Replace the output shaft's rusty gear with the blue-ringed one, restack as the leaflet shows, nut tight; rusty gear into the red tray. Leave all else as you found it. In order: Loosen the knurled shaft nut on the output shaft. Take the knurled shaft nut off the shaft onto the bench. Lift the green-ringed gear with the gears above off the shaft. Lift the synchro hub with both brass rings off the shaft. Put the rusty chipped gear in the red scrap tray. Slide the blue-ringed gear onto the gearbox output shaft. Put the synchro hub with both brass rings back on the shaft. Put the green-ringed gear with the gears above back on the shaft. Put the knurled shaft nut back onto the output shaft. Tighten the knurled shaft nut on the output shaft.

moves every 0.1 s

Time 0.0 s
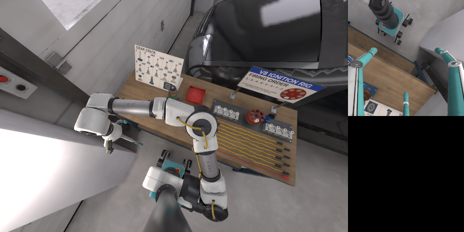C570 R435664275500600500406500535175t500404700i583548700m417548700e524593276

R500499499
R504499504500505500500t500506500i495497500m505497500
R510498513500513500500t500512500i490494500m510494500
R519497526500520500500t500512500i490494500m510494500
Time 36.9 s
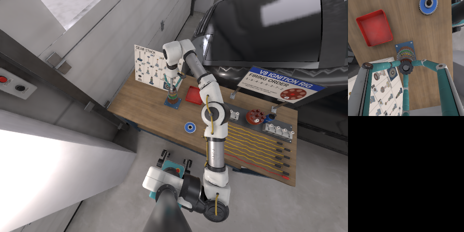C570 R499675368500600500414500449035t500476698i520512698m478512699e546612291

R499498498500429499500
R499499498500429499500
R499499498499429500500
R499499498499429500500m529486489
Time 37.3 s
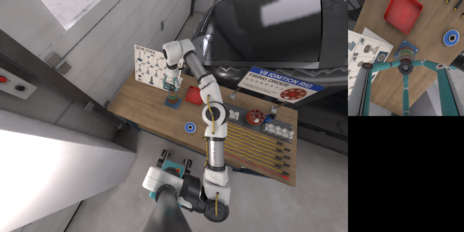C570 R499675368500600500469500405035t500476698i520512698m478512699e546614292

R499499498500429499500
R498498498500429499500
R499498498500429499500
R499499498500429500500
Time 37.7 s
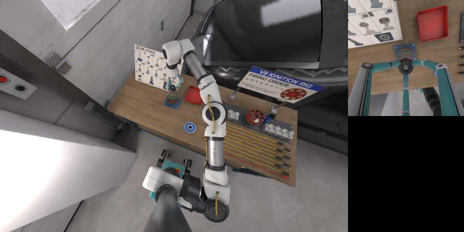C570 R499675368501600500557500418035t500476698i520512698m479512699e546616292

R499499498500429500500
R499498498500429500500i476484490
R499498498500430500500
R499497498500430499500e497503501
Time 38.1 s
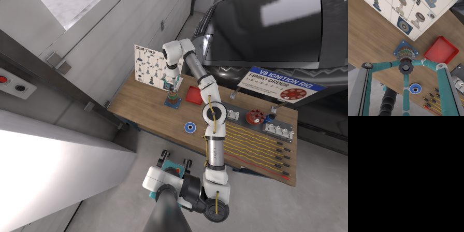C570 R499675368500600500599500486035t500476698i521511698m479513699e547617293

R499497498500429500500
R499497498500429500500
R499496498500429500500i475484490m527484489
R499496498500429500500
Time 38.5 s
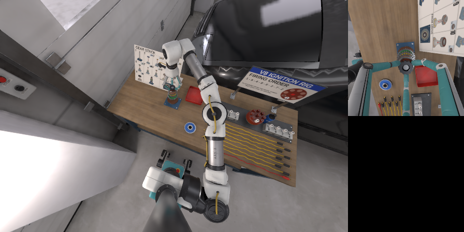C570 R499675368500600500578500563035t500476698i521511699m479513699e547617293

R499496498500429499500
R499495498500429500500
R500495497500430500500
R500495497500446500500
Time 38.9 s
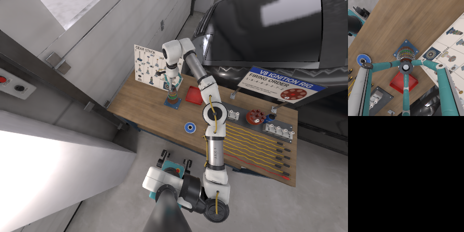C570 R499674368500600500508500600035t500476698i521511698m479513699e547618293

R500497498500468499500
hold
hold
R499499498500499500500
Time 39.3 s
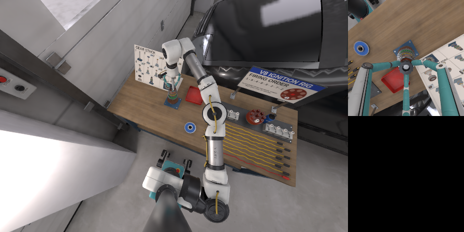C570 R499674368501600500489500599035t500476698i521511698m480513699e546618293

hold
hold
R499494499
R499489498500502500500i474484490m527483489
R499482498500506500500
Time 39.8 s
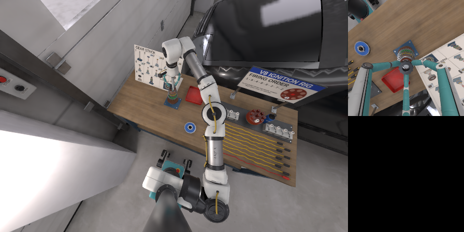C570 R499672368500600500490500599035t500476698i521511698m479513699e546618293

R500478497500511500500
R507477493500517500500
R517480487500521500500e520484493
R529491479500523500500
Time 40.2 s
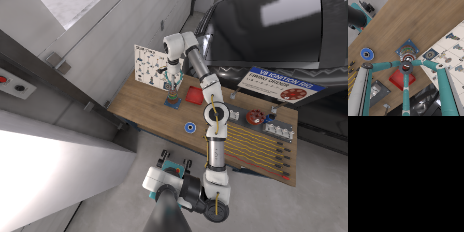C570 R503665366500600500509500600035t500476698i521511698m479513699e547614292

R538504473500524500500
R541518471500524500500
R540527472500524500500
R536535473500524500500
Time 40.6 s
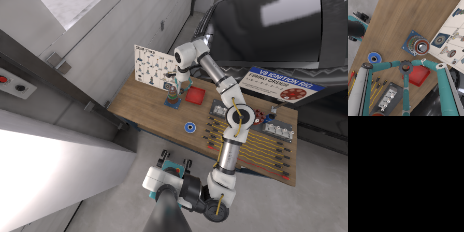C570 R516672357501600501537499593035t500476698i521511698m479513699e568611287

R531541476499524500500
R527545479499524501500t500519495i474485490m527482489
R523548482499524501500e535514491
R520551485500524500500
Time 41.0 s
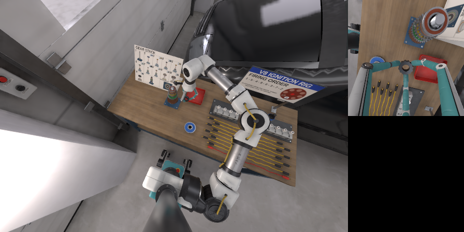C570 R525687351500600500561500579035t500476698i520512698m479512699e583615284

R516552487500524500500
R513554489500524500500
R510556491500524500500
R507555494500522500500
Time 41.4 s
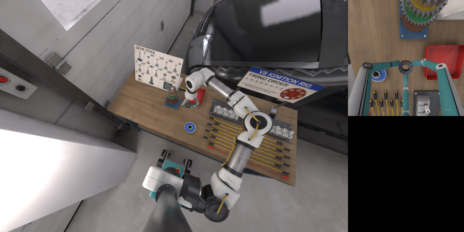C570 R530706348500600500581500559035t500475698i520512698m479512699e590621283

R503554495500519500500t500520494i476484490m528484488
R502547497500513500500
R501539498e501517505
R500530499
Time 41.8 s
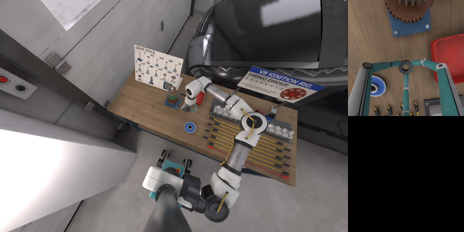C570 R531721347500600500588500547035t500475698i521511698m479512698e591628285

R499522499
R498513499
hold
hold
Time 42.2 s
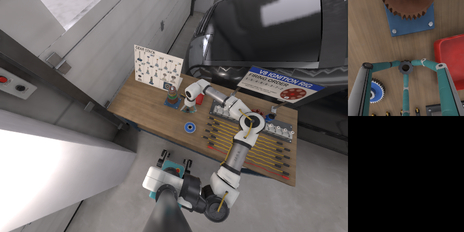C570 R531727347500600500588500547035t500475698i521511698m479512698e591630285

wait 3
R499498500
R499498501
hold
hold
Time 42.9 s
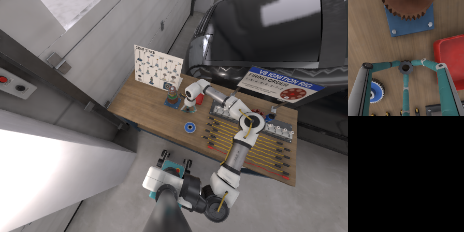C570 R531727347500600500588500547035t500475698i521511698m479512698e591630285

Ri474486490m526483488
hold
hold
R499500499
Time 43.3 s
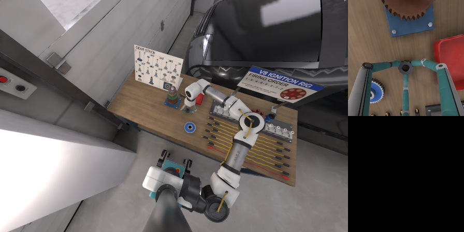C570 R531727347500600500588500547035t500475698i520512698m479512698e591630285

R499502499
R499505499i476484490
R499506499
R499505499
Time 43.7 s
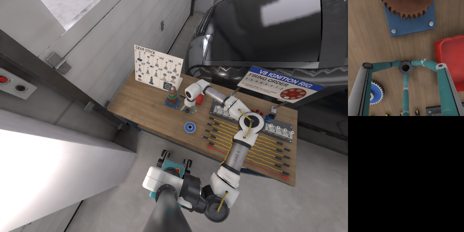C570 R531728347500600500588500547035t500475698i521511698m479512698e591631286

hold
R499499499
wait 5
R499498500t500515496i481488493m521487492
Rt500505499i493496498m507496498
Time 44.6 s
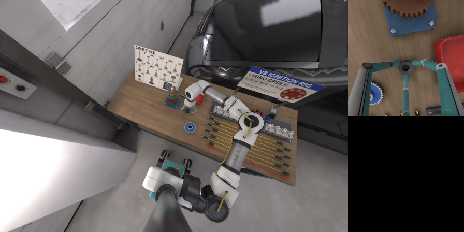C570 R531729347500600500588500547036t500475698i521511698m479512698e591631286

Rt500499500i501500500m499500500
Rt500499500i501501500m499501500
Rt500499500i502501500m499501500
Rt500498500i502501500m499501500
Rt500495500i505503500m496502500
Rt500494500m495503500
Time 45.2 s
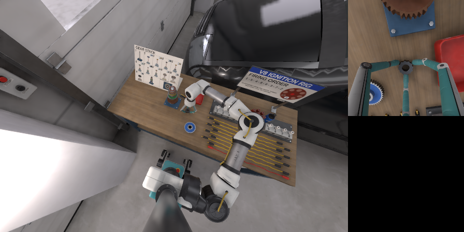C570 R531728347500600500588500547044t500471699i525513699m476514699e591631286

Rt500496501i504503501m496503501
R498496499t500497501i503503501m496502501
R498487499t500493501i508505501m493504501
R498475499t500487500i512507500m489506500
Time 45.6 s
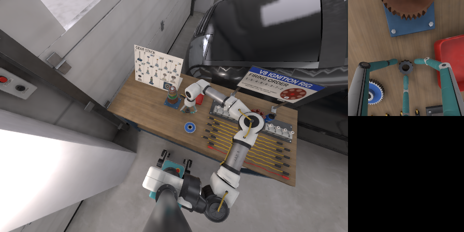C570 R531727347500600500588500547058t500465700i530518700m470517700e591631286

R499459500t500484500i515508500m486508500
R498448500500501500500t500483500i515509500m484509500
R496440501t500488500i511506500m488507500
R494436502500502500500t500493500e492471494
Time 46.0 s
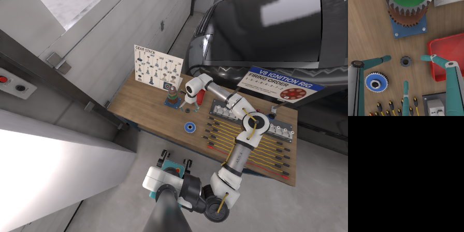C570 R530712347500600500589500546099t500444700i548528700m452528700e591624283

R492435503
R490435505i501501500
R487436507500501499500
R483437510
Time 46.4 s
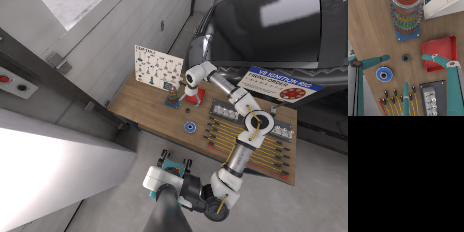C570 R529694350500600500589500545103t500442700i550529700m449529700e587615283

R477440513500502500500
R471443516
R465450522500502500500
R459459526
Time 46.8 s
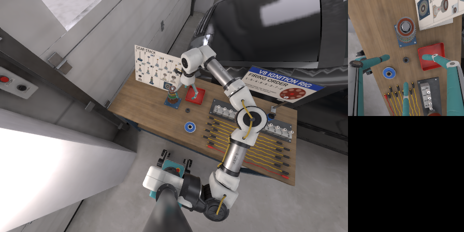C570 R520672356500600500590500543104t500442700i550529700m449529700e574609285

R453473530500501499500
R450488531500501499500
R455506529
R463521523501502500500
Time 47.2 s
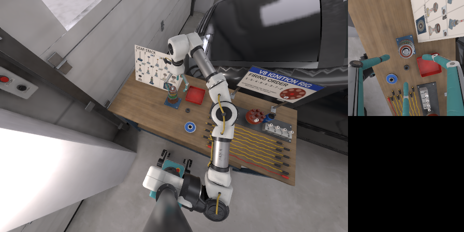C570 R505666366500600499591500542104t500442700i550529700m449529700e551612292

R478536514
R490546506501502500500
R498556502
R499561499501501500500e517521507
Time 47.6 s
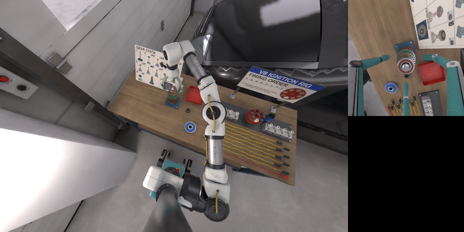C570 R500681369500600499592500540104t500442700i550529700m449529700e548620295

R500558499501501500500
R500549498
R499536498
R499525498t500503500i498498500m503499500
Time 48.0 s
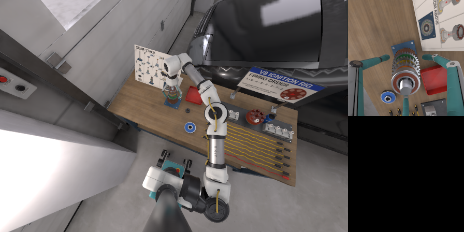C570 R499698369501600500592500539104t500442700i550529700m449529700e552625296

R499514499t500509500i493496500m508496500
Rt500512500i490494500m510494500
Rt500512500i490494500m510494500
Rt500512500i490494500m510494500
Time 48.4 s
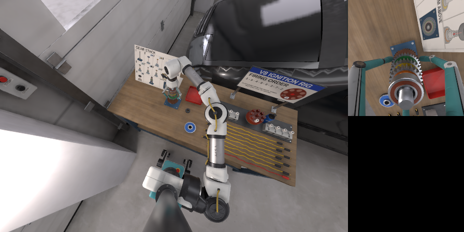C570 R499702369500600500592500539084t500452700i543524700m458524700e552627296

Rt500501500i499500500m501499500
Rt500517497i480488496m521488496
Rt500532492i460477488m540476488
Rt500543487i448470480m552470480
R500497499
R500494499m551469480
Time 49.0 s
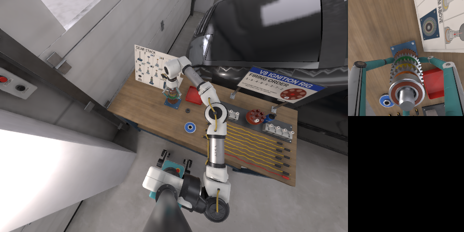C570 R499702368500600500592500539074t500458698i538523699m462523699e552627296

R500488499t500540489
R500481499
R500478499
hold
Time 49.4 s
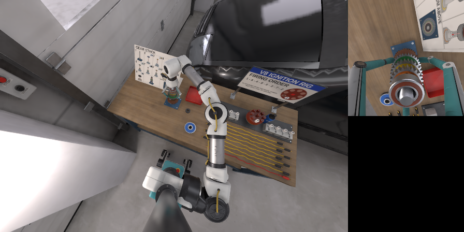C570 R499699368501600500592499539074t500458698i537523699m462523699e552625295

hold
R500487499
hold
hold
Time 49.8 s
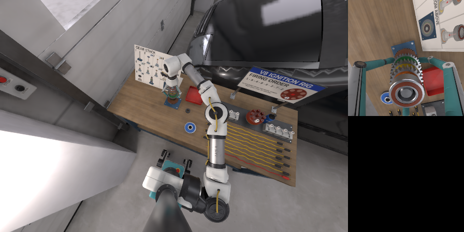C570 R499697368501600500592499539074t500458698i537523699m461522699e552624295

hold
hold
R500483498i451469480m553470479
R500472498
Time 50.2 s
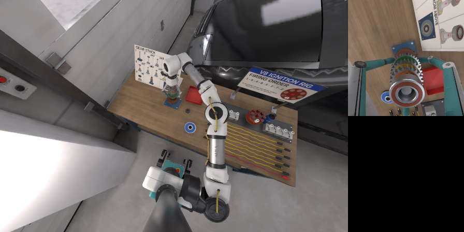C570 R499695368501600500592499539074t500458698i537522699m462523699e552624294

R500459498
R500452498
R499448498
R499447498
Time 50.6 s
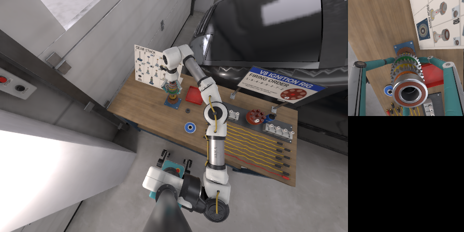C570 R499681368500600500592500539074t500458698i538522699m462523699e549619293

R499447498
R499449496
R496455488i449469480m551468480
R492464477
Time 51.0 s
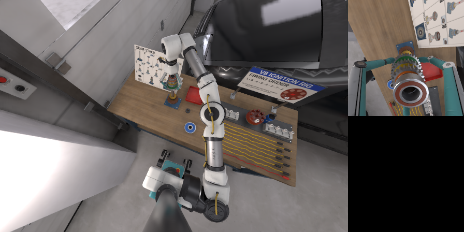C570 R498667366500600500592500539074t500458698i538522699m462523699e544614291

R486480462
R482497448e534477487
R479516442e536483489
R480531443e533492492
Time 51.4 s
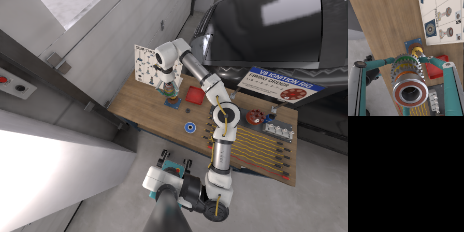C570 R494667353501600501592499539074t500458698i538522699m462523699e554606287

R482543450e526503498
R484552457e519509502
R487557465e516517506
R489561471e510521509
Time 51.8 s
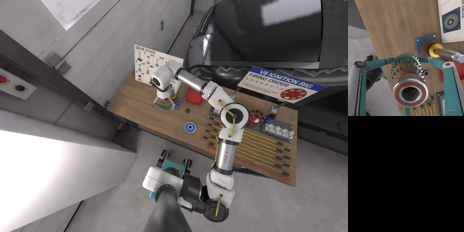C570 R488687337501600501592499539074t500458698i538522699m462523699e561608287

R492563478e507525511
R494565483e504527512
R495565487e500528512
R496563490
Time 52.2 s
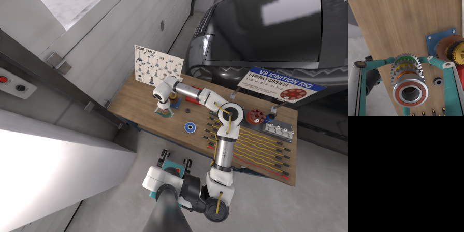C570 R486711332501600500592499539074t500458698i538523699m462523699e563616291

R498554494
R499542497
R499527498
R499521498t500530493i461476487m540475487
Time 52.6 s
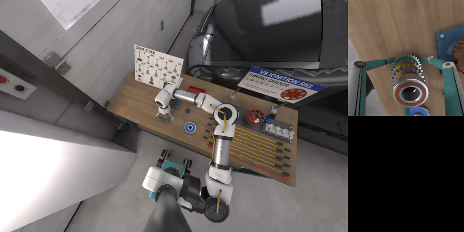C570 R486725331500600500592500539074t500458698i538523699m462523699e562624294

R499511499t500510499i486492498m514491498
R499504499t500499500i501500500m499500500
Rt500499500i501501500m499501500
Rt500499500i501501500m499501500
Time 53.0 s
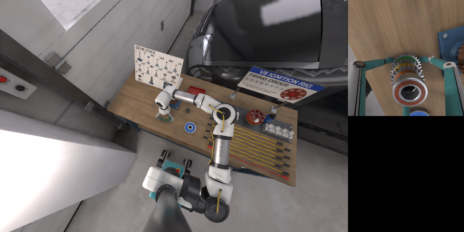C570 R485728332500600500592500539080t500455699i540524700m460524700e561626295

R500500499t500498500i501501500m499501500
Rt500494500i504502500m496502500
Rt500489500i510504500m490505500
Rt500491501i510505500m489505500
Rt500496501i509504500m491504500
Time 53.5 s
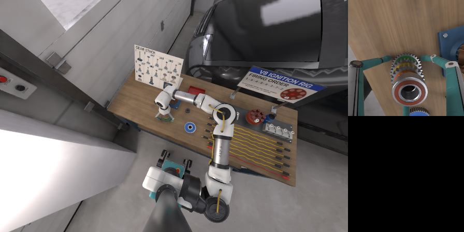C570 R486728332500600500592500539098t500445699i548528700m452528700e561626295

R499498499
R499489499
R499477499i500500499
R499460499t500505500i494497500m506497500
